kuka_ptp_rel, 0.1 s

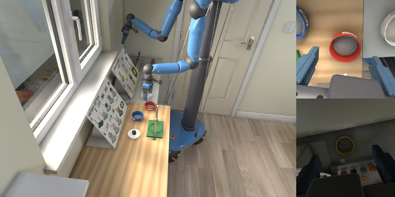R joints 25 10 109 0 -101 -10, 504 -411 293, 28 -13 -95, -27 -96 5, 94. L joints 4 -10 101 -1 -92 -34, 370 240 119, -1 1 -100, -49 -87 -1, 94. Torso joints 830. Base. Camera 597 1503 1076, -14 -78 -61, -99 15 4

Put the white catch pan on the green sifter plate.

L: PTP_REL {A1 -4.82, A2 0.10, A3 -1.16, A4 -0.09, A5 0.91, A6 2.37}
